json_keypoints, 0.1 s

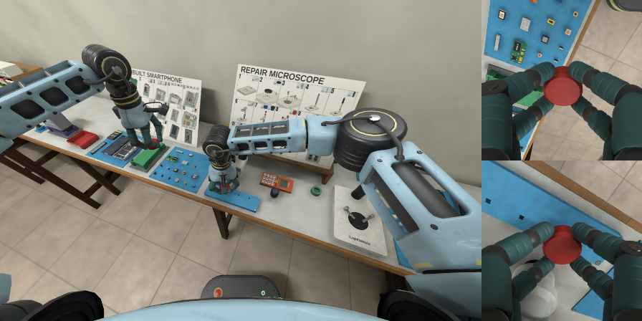R 429 58 866, 0 0 -100, -17 99 0, 14, tips 20 -14 131, 19 16 131, -19 16 131, -19 -15 130. L 502 280 1016, 0 0 -100, -100 -3 0, 11, tips 20 13 130, 19 -14 131, -19 -15 130, -19 17 131. Base. Head 0 50. Camera 131 2 1368, 64 0 -77, 0 -100 0
{"right": {"points": [428.7, 57.7, 986.0, 432.0, 41.1, 866.0, 426.1, 75.0, 866.1], "thumb": [19.5, -14.3, 130.7], "index": [18.6, 16.4, 130.6], "middle": [-18.6, 15.9, 130.6], "ring": [-18.6, -15.1, 130.2]}, "left": {"points": [502.4, 280.8, 1136.3, 487.0, 279.9, 1016.3, 517.6, 280.9, 1016.3], "thumb": [19.9, 13.2, 129.7], "index": [18.6, -13.6, 130.6], "middle": [-18.6, -15.2, 130.4], "ring": [-18.6, 16.9, 130.7]}, "base": [0.0, 0.0, 0.000], "head": [-0.001, 0.872]}

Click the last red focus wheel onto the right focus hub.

{"right": {"points": [428.7, 58.0, 1050.0, 430.5, 48.4, 930.0, 427.1, 68.1, 930.0], "thumb": [18.9, -2.8, 126.3], "index": [18.6, -1.4, 123.3], "middle": [-18.6, -2.0, 123.1], "ring": [-18.6, 0.8, 123.8]}, "left": {"points": [503.1, 281.7, 1149.3, 492.8, 281.2, 1029.3, 512.8, 281.9, 1029.2], "thumb": [18.3, 5.3, 126.5], "index": [18.6, 2.3, 123.6], "middle": [-18.6, -0.2, 124.4], "ring": [-18.6, -0.9, 123.2]}, "base": [0.0, -0.1, 0.000], "head": [-0.003, 0.871]}
